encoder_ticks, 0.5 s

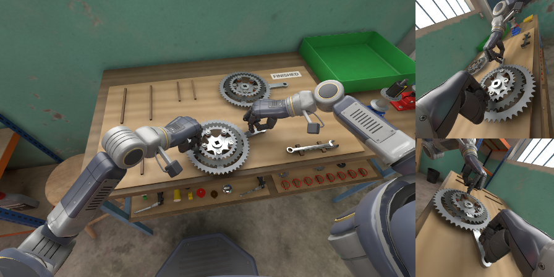R joints 74 67 -93 89 120 -60 -66, 455 -206 30, 4 34 -94, 37 87 33, 0, tips 21 44 81, 20 36 118, 6 44 74, -10 40 66, -23 39 60. L joints 46 33 -81 117 39 -61 4, 413 -29 51, 14 -31 -94, -62 72 -33, 0, tips 21 -44 80, 18 -45 124, 6 -44 74, -10 -40 67, -22 -39 60. Torso joints 508. Base. Camera 100 -11 537, 55 -8 -83, -15 -99 0
2892,2810,993,3064,3409,1360,1301,0,21,44,81,20,36,118,6,44,74,-10,40,66,-23,39,60,2570,2423,1128,3380,2495,1355,2094,0,21,-44,80,18,-45,124,6,-44,74,-10,-40,67,-22,-39,60,508,0,0,2048

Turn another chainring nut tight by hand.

2889,2800,987,3054,3403,1364,1288,0,21,44,81,17,50,124,6,44,75,-10,40,66,-22,39,60,2495,2417,1145,3428,2421,1305,2182,0,21,-45,81,18,-46,124,6,-44,74,-10,-40,66,-22,-38,60,507,0,0,2048
